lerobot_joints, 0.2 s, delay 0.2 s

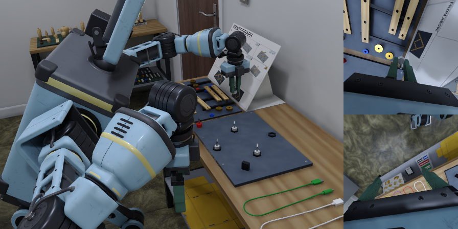R joints 146 81 -82 125 -67 114 -130, 349 -384 231, 0 -1 -100, 0 100 -1, 110. L joints 117 57 -79 84 86 -98 -39, 565 405 84, -1 1 -100, 91 42 0, 16. Torso joints 341. Base. Camera 386 -995 744, -6 88 -48, 100 3 -8
{"right_j1.pos": 146.2, "right_j2.pos": 80.8, "right_j3.pos": -81.7, "right_j4.pos": 125.2, "right_j5.pos": -66.9, "right_j6.pos": 113.8, "right_j7.pos": -130.4, "right_grip.pos": 100, "left_j1.pos": 116.8, "left_j2.pos": 57.0, "left_j3.pos": -78.5, "left_j4.pos": 84.4, "left_j5.pos": 86.5, "left_j6.pos": -97.6, "left_j7.pos": -38.6, "left_grip.pos": 14, "t1.pos": 340.8, "forward.pos": 0.0, "left.pos": 0.0, "turn_left.pos": 0.0}

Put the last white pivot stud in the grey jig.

{"right_j1.pos": 146.2, "right_j2.pos": 80.8, "right_j3.pos": -81.7, "right_j4.pos": 125.3, "right_j5.pos": -66.9, "right_j6.pos": 113.7, "right_j7.pos": -130.5, "right_grip.pos": 100, "left_j1.pos": 117.7, "left_j2.pos": 43.2, "left_j3.pos": -79.2, "left_j4.pos": 78.2, "left_j5.pos": 85.5, "left_j6.pos": -97.6, "left_j7.pos": -21.6, "left_grip.pos": 0, "t1.pos": 341.1, "forward.pos": 0.0, "left.pos": 0.1, "turn_left.pos": 0.0}
